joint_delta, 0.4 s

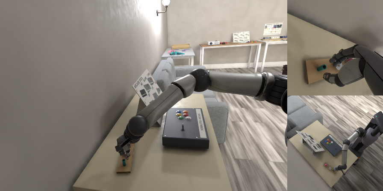R joints 102 19 51 62 78 66 -77, 661 -166 75, 4 4 -100, 61 -79 0, 25, tips 13 20 104, 19 58 106, 6 58 105, -8 34 55. Torso joints 742. Base. Camera 542 379 553, 3 -93 -37, -100 0 -9

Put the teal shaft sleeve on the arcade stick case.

R442478493432492461491490t500504500i500493500m500494500r500500500 B500500500
